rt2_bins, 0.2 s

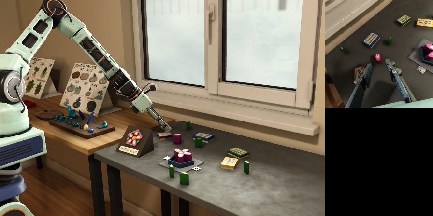R 606 -173 889, 51 -37 -77, -59 -80 -1, 42. Base. Camera -398 -1093 1343, 71 66 -27, 67 -74 -4

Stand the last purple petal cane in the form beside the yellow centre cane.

0 134 124 121 128 129 126 177 128 128 128
